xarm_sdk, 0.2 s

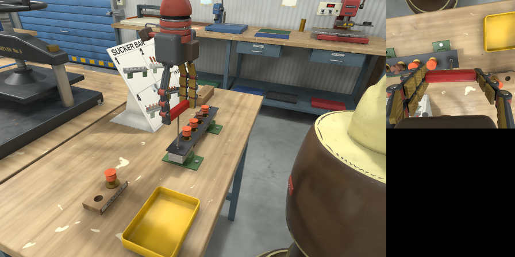R 521 59 181, -1 -1 -100, 24 97 -1, 89. Camera 368 554 445, 19 -83 -53, -97 -24 2
arm.set_servo_cartesian([521.3, 58.6, 180.6, -179.3, -0.3, 166.1])
arm.set_gripper_position(571)

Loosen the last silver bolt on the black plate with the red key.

arm.set_servo_cartesian([520.8, 58.6, 182.0, -179.0, 0.0, 165.6])
arm.set_gripper_position(489)
